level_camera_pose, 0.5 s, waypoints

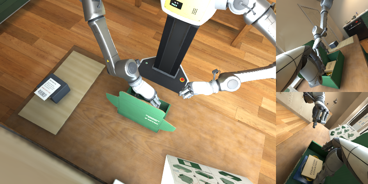R 119 853 401, 5 100 -4, 85 -6 -52, 104, tips 9 -9 133, 25 111 135, 7 111 136, -12 112 131. L 294 828 424, -49 87 -7, 86 50 12, 0, tips 22 -47 87, 19 -51 134, 7 -47 81, -11 -43 71. Base. Camera 989, 8 88 46, 100 -9 0
R530713350505600496585494448104t500500500i500500500m500500500r500500500 L574707356451587493586550512000t500500500i500500500m500500500r500500500 B500500500

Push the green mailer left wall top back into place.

R528698356508597478546476414104i500502500m500501500r500501500 Li500499500
